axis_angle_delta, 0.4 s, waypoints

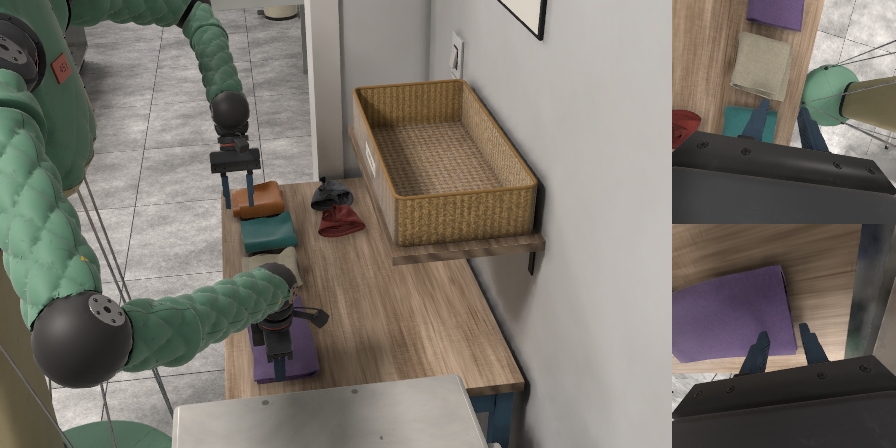R 502 -314 813, -1 14 -99, 6 -99 -14, 42. L 450 112 941, 1 -38 -93, -100 -1 0, 40. Base. Camera 495 -1550 1871, 9 85 -52, 99 -12 -3

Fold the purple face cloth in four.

right position: 0.0 0.1 -1.7; rotation: 0.96 0.09 0.26 0.4; gripper: 3.5
left position: 0.0 0.0 0.0
base: 0.0 0.0 0.0
